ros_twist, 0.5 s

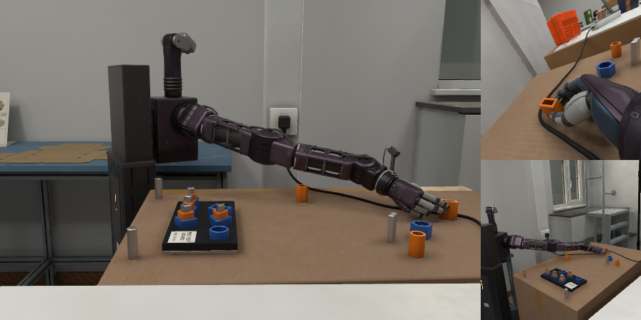R 424 -821 31, 77 -49 -42, -53 -84 0, 18, tips 13 23 104, 20 54 106, 5 54 105, -8 34 56, -18 33 50. Base. Camera -439 -1462 321, 45 87 -19, 89 -46 1

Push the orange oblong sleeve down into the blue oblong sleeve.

twist: {linear: {x: 0.000, y: 0.000, z: 0.000}, angular: {x: 0.00, y: 0.00, z: 0.00}}
gripper: {position: 0.001}
thumb: {thumb_x: 0.002, thumb_y: 0.024, thumb_z: -0.008}
index: {index_x: -0.002, index_y: -0.012, index_z: -0.004}
middle: {middle_x: 0.000, middle_y: -0.009, middle_z: -0.004}
ring: {ring_x: 0.000, ring_y: 0.000, ring_z: -0.004}
little: {little_x: -0.001, little_y: 0.000, little_z: -0.002}
cmd_vel: {linear: {x: 0.000, y: 0.000}, angular: {z: 0.000}}
